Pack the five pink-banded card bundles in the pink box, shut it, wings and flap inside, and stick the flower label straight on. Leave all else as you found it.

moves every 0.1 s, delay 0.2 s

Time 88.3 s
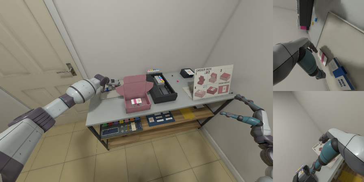C545 R633608330446512583575463554119t521486652i530630654m506630654e594646174 L435663445470568567406492466065t521500653i522384655m509446593e379605301 E500545

L503499504
hold
hold
L500508502500494500500
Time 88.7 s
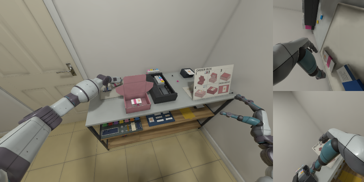C545 R633608330446512583575463554119t521486652i530630654m506630654e594646174 L440661451474565572406500466065t521500653i522384655m509446593e383606303 E500545

L499515504500488501500
L499521503501486501500
L499519503501487501500
L499518501501492500500
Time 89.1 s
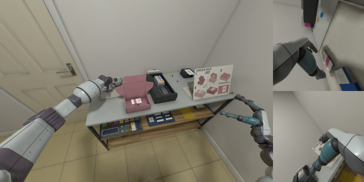C545 R633608330446513583575463554119t521486652i530630654m506630654e594646174 L440665452468565569409500458065t521500653i522384655m509446593e387610303 E500545

L500513500
L499508500
L500503500
hold
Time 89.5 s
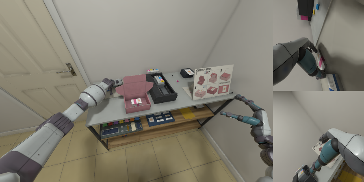C545 R633608330446512583575463554119t521486652i530630654m506630654e594646174 L439671453460564566415501448065t521500653i521384654m509446593e395618301 E500545

Lt501499500
Lt501498500i500502500
Lt501494500i500506500
hold
Lt501493500i500506500
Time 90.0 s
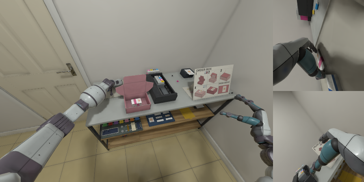C545 R633608330446512583575463554119t521486652i530630654m506630654e594646174 L439672453460564566415501448065t520501653i521385654m509446593e395618301 E500545

Lt502493500i501506500
Lt502498501i501502501
Lt501495501i501505501m500500499
Lt502491501i502509501m500500496
Lt502489500i502511500
Lm500500496
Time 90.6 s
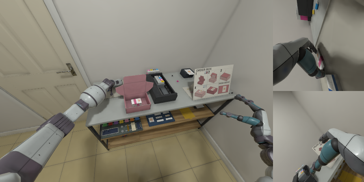C545 R633608330446512583575463554119t521486652i530630654m506630654e594646174 L439672453460564566415501448058t520496653i521389655m509446592e395618301 E500545

Lm500500496
L500500500m500500496
L500496500i501510501m500500496
L500489500
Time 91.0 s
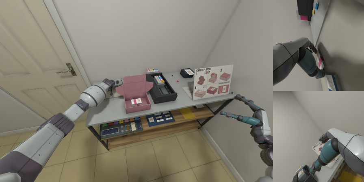C545 R633608330446512583575463554119t521486652i530630654m506630654e594646174 L439672453460564566415501448057t520495653i521390654m509446587e395618301 E500545

L500482499t500490501m500500496
L497477492500501500500
L493475482499502500500m500500496
L488479468499504500500
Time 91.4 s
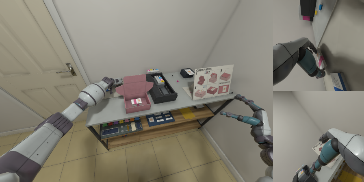C545 R633608330446512583575463554119t521486652i530630654m506630654e594646174 L439666452460564566415501448057t521495653i521390655m509446582e393617301 E500545

L483485457498506499500m500499498
L481489452498506499500
L481486452498506499500
L483488452498507500500
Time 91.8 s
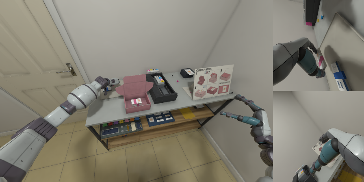C545 R633608330446512583575463554119t521486652i530630654m506630654e594646174 L433658437465565567411500454057t521495653i521390655m509445579e379614292 E500545

L484488452498507500500
L487489451498506499500
L492488450498506499500
L500489449497506499500
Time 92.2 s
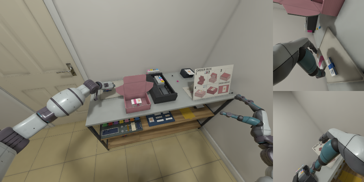C545 R633608330446512583575463554119t521486652i530630654m506630654e594646174 L427652416471566569407499462057t521495653i521390655m509445579e360608277 E500545

L506490450497505499500
L511491451497505499500
L515492451497505499500
L522492454497505499500
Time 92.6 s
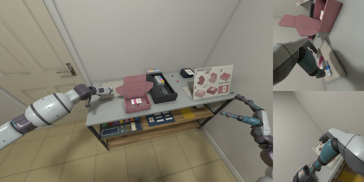C545 R633608330446512583575463554119t521486652i530630654m506630654e594646174 L428647394477568570405499469057t521495653i521390655m509445579e347599263 E500545

L529493460498504500500
L538496473498503500500
L547499486499502499500
L552501496
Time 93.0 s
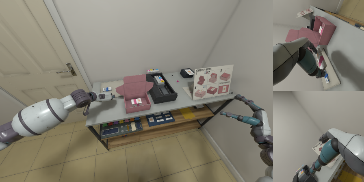C545 R633608330446512583575463554119t521486652i530630654m506630654e594646174 L438644376482570569403499476057t521495653i521390655m509445579e342596255 E500545

L552502502500501500500
L552502504e534530528
L552502504
L552502504
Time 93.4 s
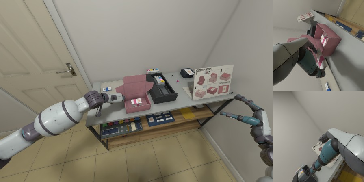C545 R633608330446512583575463554119t521486652i530630654m506630654e594646174 L457644374484571569403500477057t521495653i521390655m509445579e352609262 E500545

L552502504t499490500
L552501504501501500500
L551501504
L542502503
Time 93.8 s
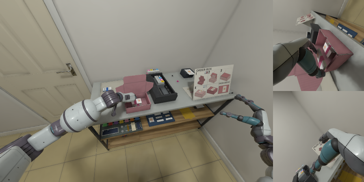C545 R633608330446512583575463554119t521486652i530630654m506630654e594645174 L483645377484571569402500478057t521495653i521390655m509445579e369621274 E500545

L532501502
L517501501
L505500499
hold
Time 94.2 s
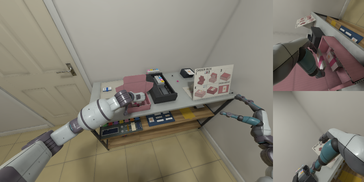C545 R633608330446512583575463554119t521486652i530630654m506630654e594646174 L500646378484570569402500478057t520495653i521390655m509445579e385628282 E500545

hold
hold
hold
L499511506
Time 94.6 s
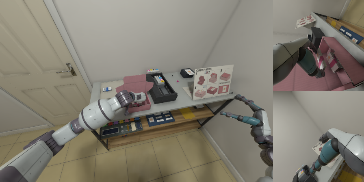C545 R633608330446512583575463554119t521486652i530630654m506630654e594646174 L500646378485570570402500478057t520495653i521390655m509445579e386629282 E500545

L497523512
L496532515
L496533515500501500500
L497528509
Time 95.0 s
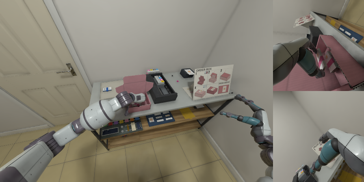C545 R633608330446512583575463554119t521486652i530630654m506630654e594646174 L499652381484570570402500478057t520495653i521390655m509445579e386630281 E500545

L498519503
L500509500
hold
hold
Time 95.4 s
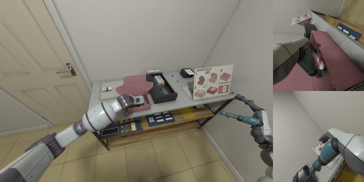C545 R633608330446512583575463554119t521486652i530630654m506630654e594646174 L498662385485570570402500479057t520495653i521390655m509445579e387632280 E500545

L499502500
L499502500t502493500i501508500
Lt501498500i501503500
L500501500t500501500i500499500
hold
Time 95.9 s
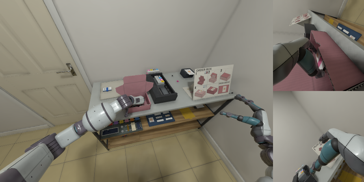C545 R633608330446512583575463554119t521486652i530630654m506630654e594646174 L498663385485570570402500479057t519495653i521390655m509445579e387632279 E500545

L500498499t500501500i500499500
L500488495
L501477490t500501500i500499500
L502467484
L503462481500499500500t501501500m500501506
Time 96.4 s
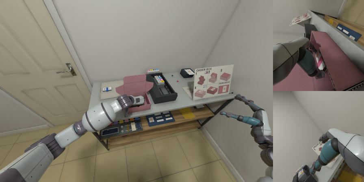C545 R633608330446512583575463554119t521486652i530630654m506630654e594645173 L498661384485570570402500479060t519497653i521388654m509445579e387631279 E500545

L503466484t502500500m500502509
L502475489i501499500m500501511
L501486495m500500508
hold
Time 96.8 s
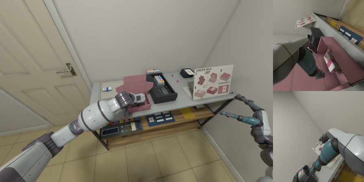C545 R633608330446512583575463554119t521486652i530630654m506630654e594646174 L499646377485570570402500479061t520498653i521387654m509446584e385629281 E500545

L500500500t501500500m500499502
Lm500499501
hold
Lm500500501
hold
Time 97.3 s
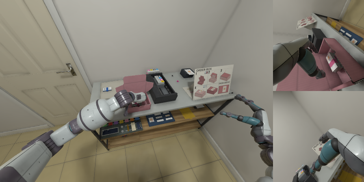C545 R633608330446512583575463554119t521486652i530630654m506630654e594646174 L499643375485570570402500479061t521497653i522386654m509446592e385629281 E500545

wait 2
Rm500499500
Ri497500500m500482500
Ri494500500m500451485
Ri493500499m502433457
Ri494500499m503446442
Rm503474455
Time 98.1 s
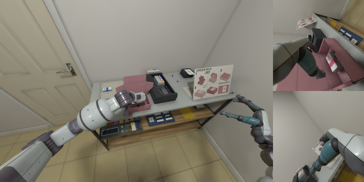C545 R633608330446512583575463554105t521486652i526629653m506595648e594646174 L499643375485570570402500479061t521497653i522386654m509446593e385629282 E500545

Ri499500500
Rm500499494
hold
hold
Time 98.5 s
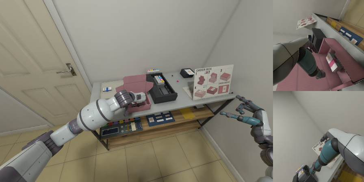C545 R633608330446512583575463554085t521486652i521629653m509555594e594646174 L499643375485570570402500479061t521497653i522386654m509446593e385629282 E500545

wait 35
R493501507499498499500t500501501i500492502 L492487500497497498500t500497500i500502500
R485501515497495498500t500505501i500489502 L484473501493493496500t500494500i500506500
R478500522495493497500t500508501i500487501 L478462503490491494500t500491500i500509500
R474502526494492496500t500511501i500489500 L475459503488489493500t500489500i500511500
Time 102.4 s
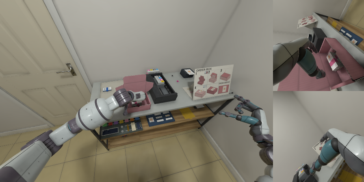C545 R631608332444514582574462556083t521486652i522625654m508555593e595645174 L497639375484572567403501475059t521496653i522387654m509446593e385628282 E500545

R472502528494491496500t500511501i500490500 L473455503487488492500t500488500i500511500
R472502528493491495500t500508499i500490500 L473455503487488492500t500489500i500511500
R472501528493491495500t500505499i500489500 L472454503487488493500t500490500i500506500
R471501528494490496500t500507500i500489500 L471455503487488493500t500498500i500505500
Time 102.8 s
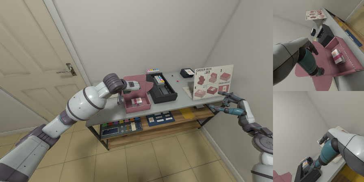C545 R619609343436524573564464568062t521500654i522610655m508555593e608641179 L486621375483585551409506460040t521483653i522400654m509446593e381622287 E500545

R471502529494490496500t500509500i500489500 L471455504487488493500t500498500i500504500
R471502529493491495500t500511500i500490500 L472456504487487492500t500503500i499500500
R471501529493491495500t500510500i500495500 L476458505488487492500t500497500i500503500m500500499
R471501529494491495500t500510500i500496500 L480463506489487492500t500500501i500501500m499500500
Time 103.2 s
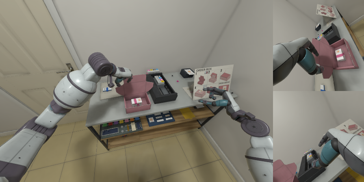C545 R606611355428535560551467580047t521508653i522596655m508555593e622636190 L474602376486594531418507443031t521478653i522407654m509446593e379613293 E500545

R471502529494491496500t500511500i500498500 L487471507491486491500t500499500i500501500
R470502529493491496500t500501500i500496500m500500499 L494478509494484491500t500496500i500504500m500500499
R471502529493491495500t501510499i502487498m500499497 L500485511496484492500t500498500i500501500m500500501
R471501529494491495500t500501500i499500500m500499500 L506490511498484492500t500497500i500502500m501500500
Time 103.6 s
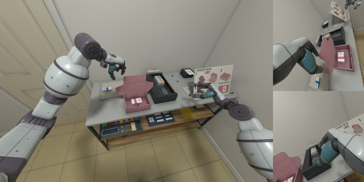C545 R592612367423544546537472589032t521521653i522592655m508555593e632631207 L467588377495599515432507427030t521477653i522408655m508446593e379607299 E500545

R471501530494491496500t500504500i499503500m500500501 L511497512500483492500t500501500i500499500m500500501
R470501530494491496500 L514501512501483492500t500501500
R469501529494491496500 L517504513502483492500t500501500
R469501529494491496500i500501500 L520507513503483492500
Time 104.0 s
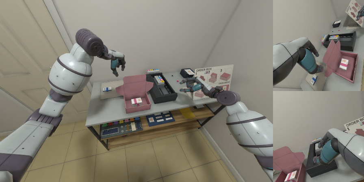C545 R579613379421553530522479595027t522524653i522590654m508554593e638626227 L471585382504599512454512412027t521475653i522409655m509446593e385608302 E500545

R469501530494491495500 L522509513504484493500
R469501530494491495500 L522510513504484493500
R469502530494491496500 L522510514504483493500
R469502529494491496500 L523510513504483493500
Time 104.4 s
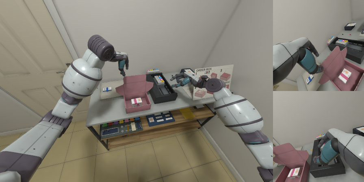C545 R566615391422561514508487599028t522525653i522591654m508554593e637623249 L479587388513598517479519404028t521476653i522409655m509446593e394614304 E500545

R469501529494491496500 L523510513504483493500
R471501527495491496500 L522510512504484493500
R476501522496493496500 L519509510504486495500
R483501516497496497500 L515506508503489496500
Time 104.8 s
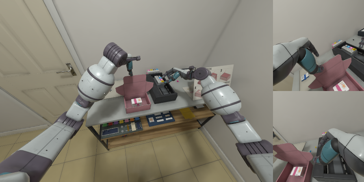C545 R553616402425566497493497600028t522525653i522591654m508554593e629620271 L489591395518595525506524403028t521476653i522409655m509446593e406620305 E500545

R491500508498498498500 L509503504502494498500
hold
hold
hold
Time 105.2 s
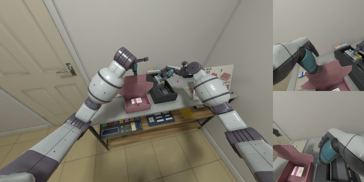C545 R547617408428568489487502599028t522525653i522591654m508554593e622617284 L494594398520593530520526406028t521476653i522409655m509446593e415624305 E500545

L500511500t500498500i500501500
L500521501t500495500i500505500
L500527501t500495500e494510488
L500525501500500499500t500495500i500505500e493509488
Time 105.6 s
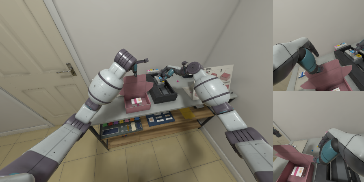C545 R547617408428568490487501599028t522525653i522591654m508554593e622617284 L494597398519593531520527406027t521475653i522409655m509446593e415625304 E500545

L500525501t500496500i501505500
L500522501t500496500i501505500
L500513501t500496500i501505500
Lt500495500i500505500
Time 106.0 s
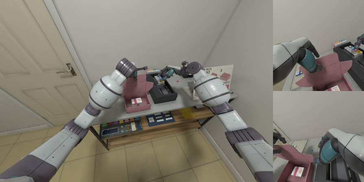C545 R547617408428568490487501599028t522525653i522591654m508554593e623617284 L495607398520593530520526406018t522469653i523416655m509446593e413629299 E500545

Lt500495500i500504500
Lt499495500i500505500
Lt500495500i501505500
Lt500495500i501505500
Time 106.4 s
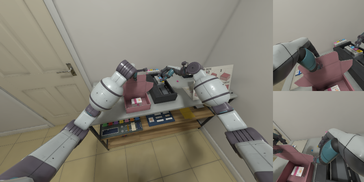C545 R547617408428568490487501599028t522525653i522591654m508554593e622617284 L494609399520593531520527406011t522464653i523421655m509446591e412630298 E500545

Lt500499500i501505500
L500504500501500500500i500505500
L501505497506500501500t500501499i500505500
L501506493512500502500i500505500
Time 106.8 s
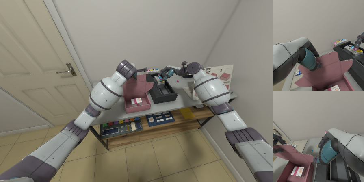C545 R547617408428568490487501599028t522525653i522591654m508554593e622617284 L494608399519593531520527406004t521461654i524427655m509446591e413630298 E500545

L502507490516500503500i501505500
L502509489518500503500t500498500i500502500
L502510489518500503500t500494499i500503498m500500501e485515472
L502512490518500503500t501490498i501506497m500501497e486514472
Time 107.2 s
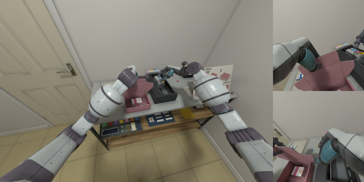C545 R547617408428568490487501599028t522525653i522591654m508554593e622617284 L495608396515587547519544412003t522463653i525433655m509445591e409634293 E500545

L502512490518500503500t501487497i502509496m500500497e487515470
L502513490519500503500i501506498m500500497e490516469
L503512489519501503500t500492498i501507498m500500497e491515470
L503512489518501503500i501509497m500500496e492513471
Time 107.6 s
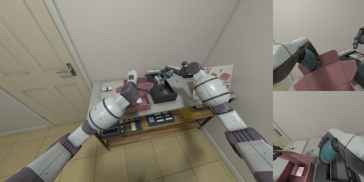C545 R547617408428568490487501599028t522525653i522591654m508554593e622617284 L496610392511572568516567427000t522457652i526436653m509445587e404639282 E500545

L503512489518500503500t500495498i502510496e494512472
L503513489519500503500m500500497
L503516487519500504500i502509497m500500496
L504520486519500504500
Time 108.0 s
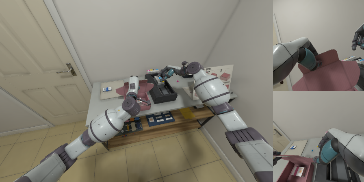C545 R547616408428568490487501599028t522525653i522591654m508554593e623617284 L497612387508552585512584447000t522455652i525435654m509444583e401644271 E500545

L504523485518501504500t499497499i501510496m500500497
L504526486517501504500t499498500i501512495
L503530489513500503500t499499500i501511496e496502491
L502529493509500502500
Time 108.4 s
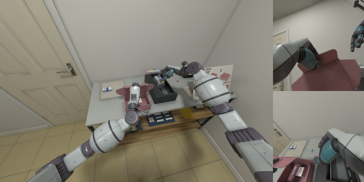C545 R547616408428568490487501599028t522525653i522591654m508554593e622617284 L498617381506531595507595469000t522453651i525433655m509444579e400649260 E500545

L501518497505501501500t500497499
hold
L500505502
hold
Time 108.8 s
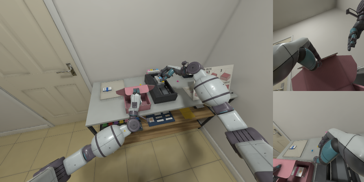C545 R547616408428568490487501599028t522525653i522591654m508554593e623617284 L499625376506516599504599484000t521456652i525434654m509444579e399649257 E500545

hold
L500508501499499500500t501497499i502508497
L500512500500499501500t500499500i500503499
L500514500t500501500i500501500
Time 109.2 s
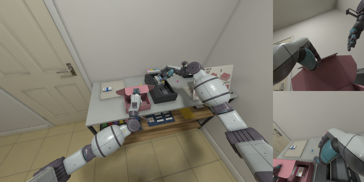C545 R547616408428568490487501599028t522525653i522591654m508554593e623617284 L499625376506515599504599484000t521456652i525434654m509444579e399649257 E500545

L500514500500500501500i500503499
L500514501500499501500t500501500i501504499
L499514502500499501500i501505498
L499513503500500500500t500502499i501506497
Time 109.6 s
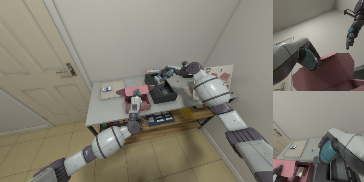C545 R547616408428568490487501599028t522525653i522591654m508554593e622617284 L499629376505514599503599486002t521458652i524426656m509444579e399650256 E500545

L499513504500500500500t500507500i500502497m500501503
L499511503t501512500i500497496m500501504
L499506501498499500500t501517501i499495496m500501509
L501493496494500499500i498489497m500501505
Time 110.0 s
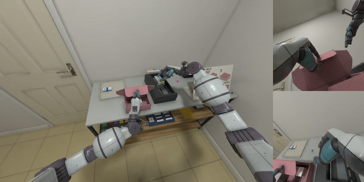C545 R547616408428568490487501599028t522525653i522591654m508554593e622617284 L499634376505512599502599488010t521462652i523419656m509444579e400650256 E500545

L503481489491500498500i498489498m500500507
L504472480488499497500t500502500i499492499m500500506
L504468476486500497500t500499500i499496500e503505485
L499468477488501498500t500497500i499499501m500500503e496500490
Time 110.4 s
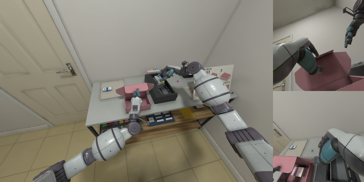C545 R547616408428568490487501599028t522525653i522591654m508554593e623617284 L500630373505522598504597478031t522478653i522406652m509446588e400651253 E500545

L490471483491502500500i500502502e486495495
R500501501500500500500 L472483497499504504500i500504502e464484498
L455493511507506508500e444471500
L447497518511507509500i500503501e437463500
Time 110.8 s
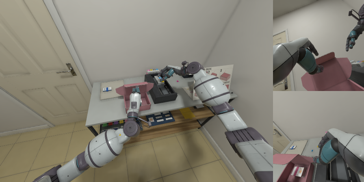C545 R547616408428568490487501599028t522525653i522591654m508554593e622617284 L499619365507536593506593463030t522476653i521404653m509446593e398651249 E500545

R498500500 L447497519512507509500e441460499
L448497519510507508500e447458498
L450498519506507506500e453458498
L454499518499507500500e461463497
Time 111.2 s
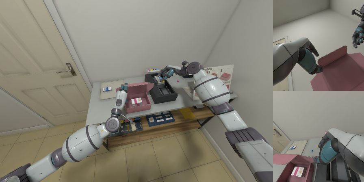C545 R547616408428568490487501599028t522525653i522591654m508554593e623617284 L476615371512523596489597478028t522475653i522408655m509446593e373637248 E500545

L460501516491506495500e469469496
L472501513487503492500e479477497
L484501508485502490500e488484500
L492503505484501490500e492489501
